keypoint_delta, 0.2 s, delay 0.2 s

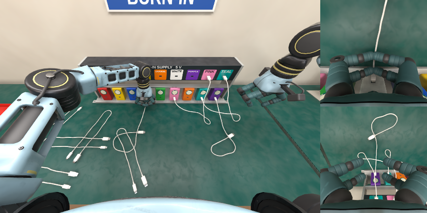R 352 310 272, 0 100 0, -100 0 0, 34, tips 19 -25 110, 19 25 110, -19 25 109, -19 -25 109. L -85 487 414, 0 99 -12, -100 0 1, 0, tips 19 4 108, 19 -5 108, -19 -5 109, -19 6 108. Base. Head 0 50. Camera 521, 0 77 64, 100 0 0

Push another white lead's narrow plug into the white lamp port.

R500500500t500500500i500500500m500500500r500499500 L500500507500501501500501501t500486487i500521477m500520477r500480477 B500500500 E500500
